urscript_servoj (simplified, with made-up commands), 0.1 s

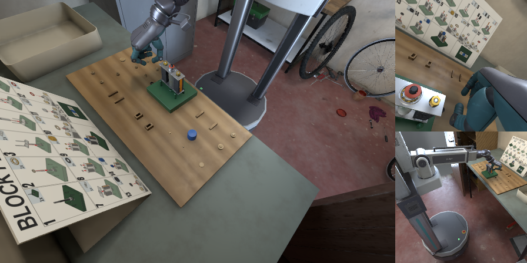R joints 11 79 58 -11 -44 20, 674 -132 903, 0 2 -100, 90 -43 -1, 4, tips 18 31 104, 18 64 105, 6 36 86, -9 32 78, -18 32 70. Torso joints 704. Base. Camera 1009 247 1325, -46 -21 -86, -57 81 11
servoj([0.1951, 1.3828, 0.058, -0.1905, -0.7667, 0.3568])
rq_move(243)
set_thumb([0.018, 0.031, 0.104])
set_index([0.018, 0.064, 0.105])
set_middle([0.006, 0.036, 0.086])
set_ring([-0.009, 0.032, 0.078])
set_little([-0.018, 0.032, 0.070])
set_torso([0.704])
set_base([0.000, 0.000, 0.0000])

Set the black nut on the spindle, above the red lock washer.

servoj([0.1985, 1.3031, 0.064, -0.2082, -0.6634, 0.3495])
set_thumb([0.017, 0.031, 0.104])
set_middle([0.006, 0.036, 0.087])
set_ring([-0.009, 0.032, 0.077])
set_little([-0.018, 0.032, 0.071])
set_base([0.000, 0.000, -0.0002])
